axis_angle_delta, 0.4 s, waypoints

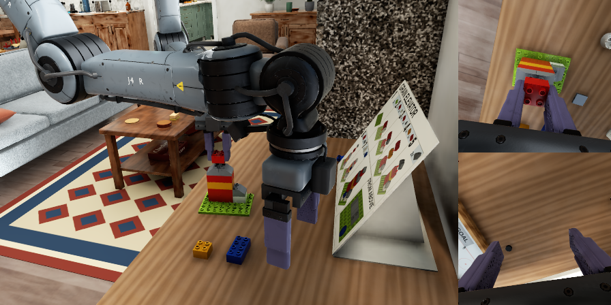R 600 -240 958, 0 0 -100, 0 100 0, 94. L 288 68 885, 0 0 -100, 94 34 -1, 30. Base. Camera 743 -628 1266, -48 78 -41, 86 50 -5

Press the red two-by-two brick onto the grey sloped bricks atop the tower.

right position: 0.0 0.0 0.0
left position: 0.0 0.0 -0.5; rotation: -0.08 -0.37 0.92 0.2; gripper: 0.0
base: 0.0 0.0 0.0
